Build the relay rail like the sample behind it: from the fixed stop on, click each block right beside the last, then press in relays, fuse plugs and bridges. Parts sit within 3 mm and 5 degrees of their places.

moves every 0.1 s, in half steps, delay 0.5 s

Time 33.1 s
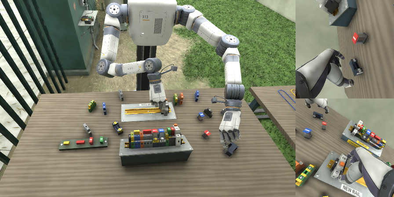C546 R525661389518598502512499401035t515511624i513577625m506545563r490542556l478541551e445647446 L600657337545572447576501565054t515501624i515407625m506456574r490460566l478461560e613607456

hold
hold
R503518499502502504500t501523496i501477495
R503508499502504504500t500501500i500500501
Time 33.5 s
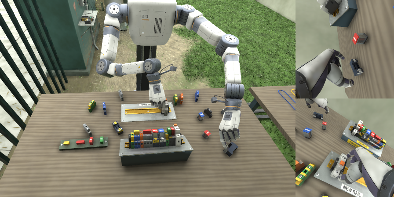C546 R525662388518598501513499401034t517512624i517577625m506545563r490543556l478541551e444647447 L600656338545572447576501565054t515501624i515407625m506456574r490460566l478461560e613606456

R504504500t500498500i500502500
R502502501t501497500i501504500
R502498501t500492500i500510500m500499503r500499502l500499502
R500490500t500486500i499518500m500500506r500497503l500499504
R500468500i498519499m500500506r500498506l500499503
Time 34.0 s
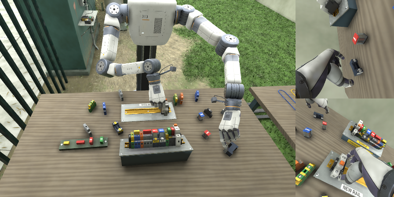C546 R525662388517598501511499401036t516510624i516577625m506545563r490543556l478541551e445647447 L600657337545572447576501565054t515501624i515407625m506456574r490460566l478461560e613607456

R501442503500498500500t500496500i499511499m500500506r500499503l501499505
R501418519501492503500t499502500i499499500m500500505r500500502e497454466
R499412541499486506500t499504500i500495501m500499505r500500502l501499504e486440461
R498440575496474514500e479460476
